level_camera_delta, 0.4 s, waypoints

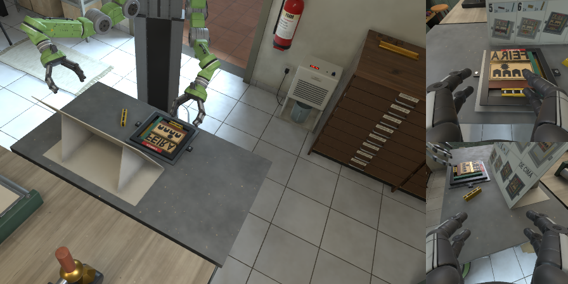R -475 883 1045, 59 60 -54, -67 0 -74, 104, tips 18 -60 147, 18 60 147, -18 59 147, -18 -60 147. L 10 921 946, -33 59 -74, -89 6 45, 90, tips 18 53 147, 18 -53 147, -18 -53 146, -18 59 146. Base. Camera 1007, 10 74 67, 99 -14 0

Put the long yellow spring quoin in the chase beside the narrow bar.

R599519475500456500501t500499500i500500500m500500500r500500500 L555458529500500500499t500500500i500500500m500499500r500494500 B500500500
